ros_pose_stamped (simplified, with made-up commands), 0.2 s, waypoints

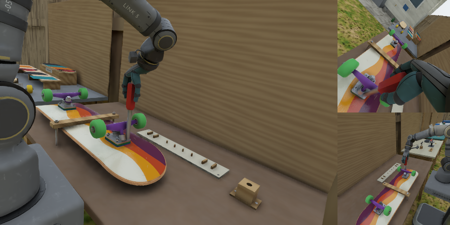R 409 100 236, 0 -1 -100, 9 100 -1, 39, tips 12 14 104, 18 65 105, 3 65 105. Base. Camera 33 -398 377, 72 64 -28, 68 -72 14
pose: {position: {x: 0.4089, y: 0.1001, z: 0.2356}, orientation: {x: 0.047, y: 0.999, z: -0.007, w: 0.002}}
gripper: {position: 0.0387}
thumb: {thumb_x: 0.0123, thumb_y: 0.0137, thumb_z: 0.1045}
index: {index_x: 0.0177, index_y: 0.0649, index_z: 0.1055}
middle: {middle_x: 0.0032, middle_y: 0.0652, middle_z: 0.1054}
base: {forward: 0.0000, left: 0.0000, turn_left: 0.000}

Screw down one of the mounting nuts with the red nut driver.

pose: {position: {x: 0.4086, y: 0.1005, z: 0.2348}, orientation: {x: -0.264, y: 0.965, z: -0.002, w: 0.002}}
gripper: {position: 0.0391}
thumb: {thumb_x: 0.0125, thumb_y: 0.0139, thumb_z: 0.1045}
index: {index_x: 0.0177, index_y: 0.0641, index_z: 0.1055}
middle: {middle_x: 0.0032, middle_y: 0.0644, middle_z: 0.1053}
base: {forward: 0.0000, left: 0.0002, turn_left: 0.000}
